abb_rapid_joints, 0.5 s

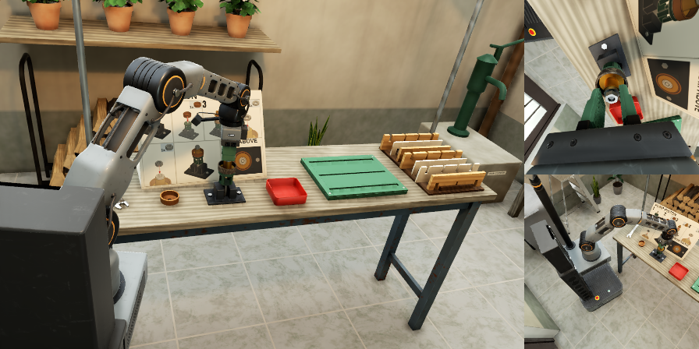R joints 31 39 76 0 65 56, 527 -278 158, 0 0 -100, 100 6 0, 25. Torso joints 467. Base. Camera -585 -261 778, 85 -10 -52, -4 -99 12
MoveAbsJ [30.7,38.5,76.3,-0.1,65.4,56.1], vmax, fine, tool0;
g_MoveTo 25.3;
Set_torso [467.2];
Set_base [0.0,0.0,0.0];

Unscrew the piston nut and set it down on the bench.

MoveAbsJ [30.7,38.4,76.4,-0.1,65.2,64.4], vmax, fine, tool0;
g_MoveTo 10.2;
